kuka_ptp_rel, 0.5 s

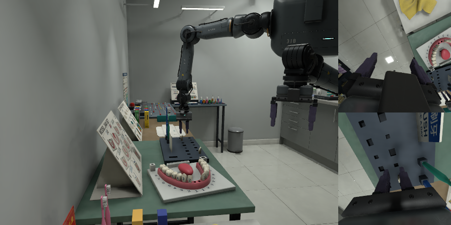R joints 6 93 -94 92 -2 1 -122, 47 -622 99, 0 0 -100, 52 -85 -1, 28. L joints 23 -10 -37 91 15 -115 24, 462 -33 299, 0 0 -100, 0 -100 0, 94. Torso joints 680. Base. Camera 1256 -13 467, -85 -50 -18, -51 86 -1

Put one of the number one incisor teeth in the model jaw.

R: PTP_REL {A1 -4.51, A2 -4.45, A3 -4.16, A4 -10.50, A5 8.76, A6 5.81, A7 -3.33}
L: PTP_REL {A1 0.02, A2 -0.03, A3 0.00, A4 -0.05, A5 0.00, A6 0.03, A7 0.00}
